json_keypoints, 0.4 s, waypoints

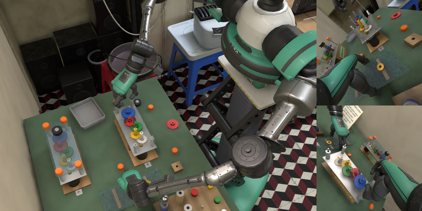R 459 -129 159, 0 0 -100, 94 34 0, 19, tips 16 23 107, 17 71 107, 6 44 74, -10 40 66, -21 39 59. L 539 149 21, -1 0 -100, -1 100 0, 89, tips 15 5 124, 24 -98 125, 6 -98 126, -10 -43 56, -22 -41 51. Base. Camera 664 627 1085, -26 -58 -77, -91 41 0
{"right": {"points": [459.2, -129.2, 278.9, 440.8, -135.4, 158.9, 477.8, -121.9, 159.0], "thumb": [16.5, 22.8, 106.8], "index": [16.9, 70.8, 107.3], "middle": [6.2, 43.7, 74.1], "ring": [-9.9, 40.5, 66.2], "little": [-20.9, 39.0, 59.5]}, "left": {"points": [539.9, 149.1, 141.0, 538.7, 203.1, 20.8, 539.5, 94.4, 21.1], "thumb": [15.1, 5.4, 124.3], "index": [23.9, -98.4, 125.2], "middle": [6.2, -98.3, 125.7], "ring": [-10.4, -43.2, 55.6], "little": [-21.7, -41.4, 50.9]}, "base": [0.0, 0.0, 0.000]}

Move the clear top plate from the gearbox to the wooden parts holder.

{"right": {"points": [459.1, -123.2, 247.5, 441.5, -129.0, 127.4, 478.0, -115.6, 127.6], "thumb": [16.4, 23.3, 106.4], "index": [16.6, 70.4, 107.2], "middle": [6.0, 43.4, 74.3], "ring": [-10.0, 40.8, 65.6], "little": [-21.4, 38.9, 59.5]}, "left": {"points": [539.3, 149.2, 140.2, 538.4, 207.1, 20.1, 539.2, 91.1, 20.2], "thumb": [14.8, 10.2, 123.6], "index": [23.9, -103.6, 124.8], "middle": [6.3, -103.2, 125.8], "ring": [-10.6, -43.6, 55.3], "little": [-21.3, -41.4, 51.0]}, "base": [-0.7, 0.5, 0.001]}
